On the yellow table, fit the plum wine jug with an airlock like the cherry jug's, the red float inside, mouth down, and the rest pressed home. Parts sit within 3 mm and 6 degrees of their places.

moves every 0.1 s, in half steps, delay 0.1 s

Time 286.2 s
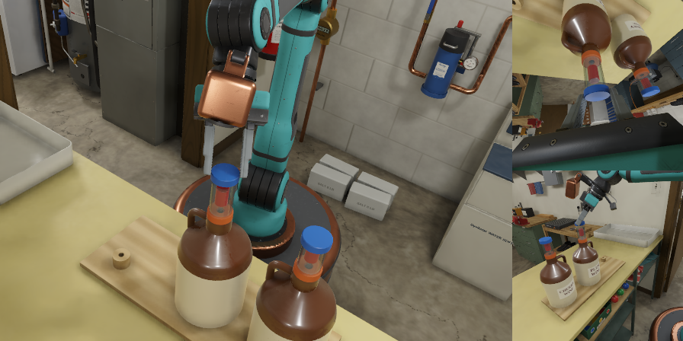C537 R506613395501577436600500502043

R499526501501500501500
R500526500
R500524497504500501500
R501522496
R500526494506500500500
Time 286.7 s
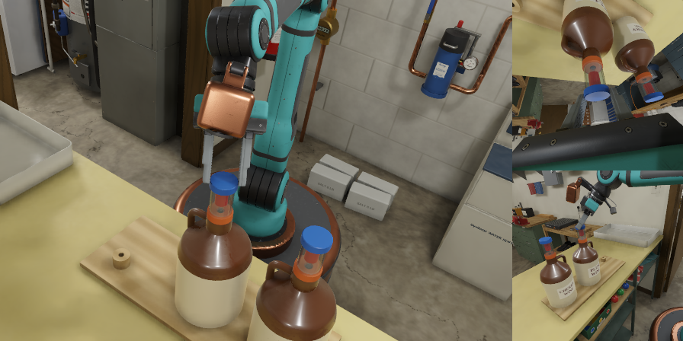C537 R506617395501577436600500502043

R500528494
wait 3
R500516497503500500500
R501508499501500499500
R500500500500500500500
R501494501
hold
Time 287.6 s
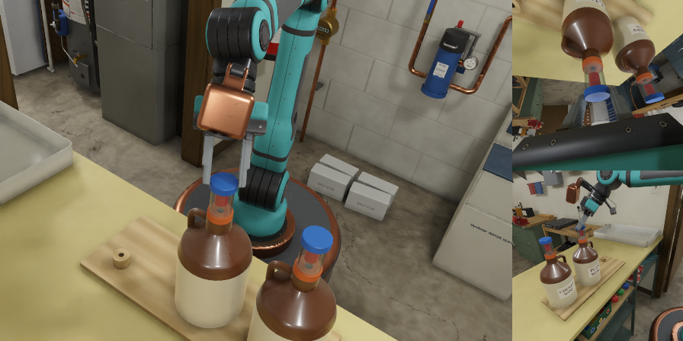C537 R506618395501577436600500501043

hold
R501494501497500500500
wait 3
R501494501499500499535
hold
hold
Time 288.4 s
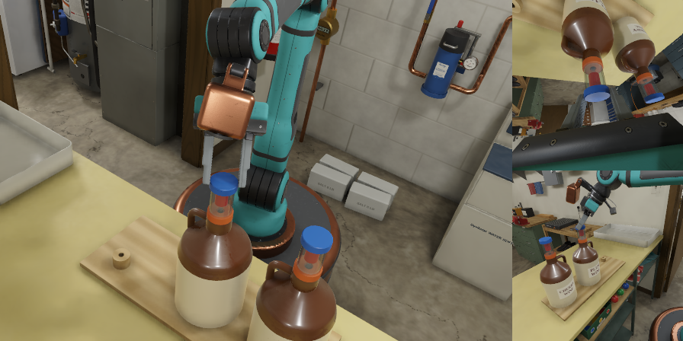C537 R506618395501577436600500501050

hold
R500496506
R499496518
R499494535
R499492564
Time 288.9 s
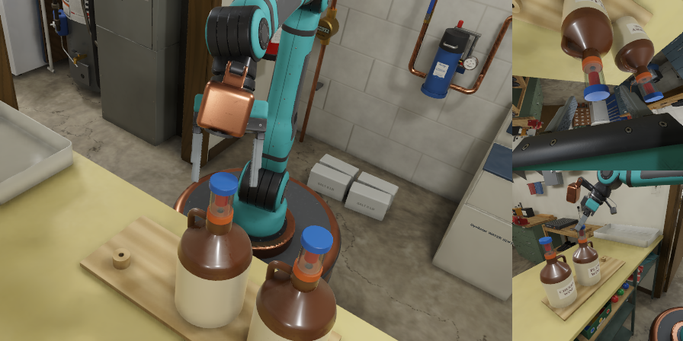C537 R506617396501577436600500501078

R500490583
R501490593
R500488589
R499492572
R498494554
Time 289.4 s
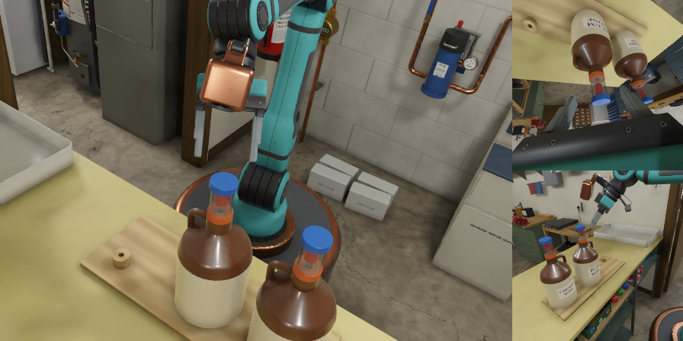C537 R505616411501577436600500502078

R499496533
hold
hold
hold
hold
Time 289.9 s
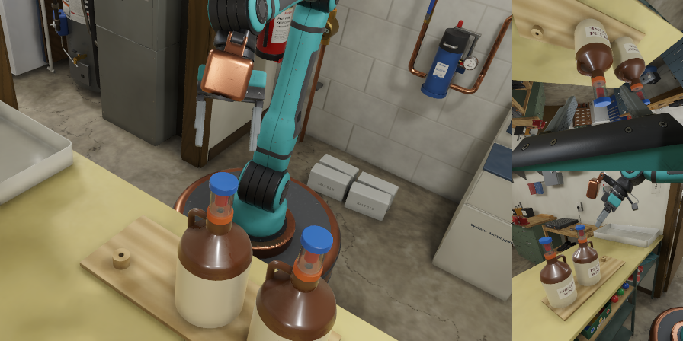C537 R505615416501577436600500501078

hold
hold
hold
hold
hold
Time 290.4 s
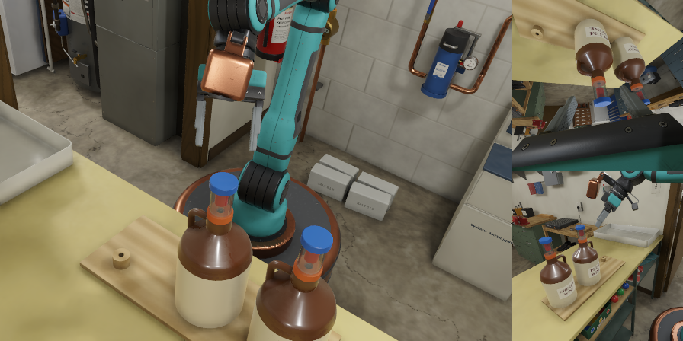C537 R505615416501577436600500501078

done
